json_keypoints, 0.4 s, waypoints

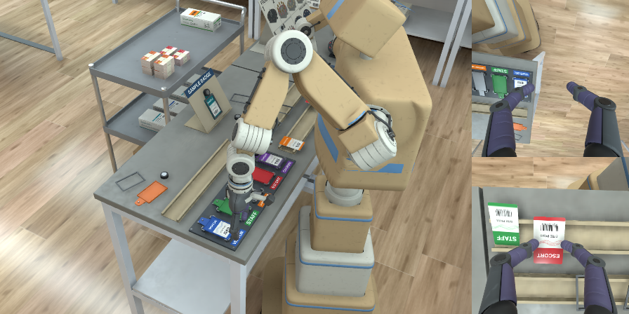R 75 -532 49, -24 11 -97, 42 91 0, 36, tips 0 -27 146, 0 25 146. L 324 332 226, 0 0 -100, 22 98 0, 53, tips 0 35 146, 0 -35 147. Base. Camera 261 1165 1204, 7 -75 -66, -100 -8 0
{"right": {"points": [103.1, -544.3, 165.2, 63.0, -556.8, 49.5, 86.1, -506.3, 49.3], "thumb": [0.0, -27.2, 145.8], "index": [0.0, 25.0, 146.3]}, "left": {"points": [324.0, 331.7, 345.8, 332.2, 367.6, 225.8, 316.3, 296.0, 225.7], "thumb": [0.0, 35.3, 145.9], "index": [0.0, -34.6, 146.7]}, "base": [0.0, 0.0, 0.000]}

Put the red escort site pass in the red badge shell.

{"right": {"points": [187.9, -410.0, 186.6, 156.5, -417.9, 69.2, 173.4, -381.0, 69.3], "thumb": [0.0, -24.2, 145.0], "index": [0.0, 21.0, 145.4]}, "left": {"points": [324.5, 332.0, 345.6, 332.7, 367.7, 225.6, 316.8, 296.2, 225.6], "thumb": [0.0, 35.3, 146.0], "index": [0.0, -35.3, 146.8]}}
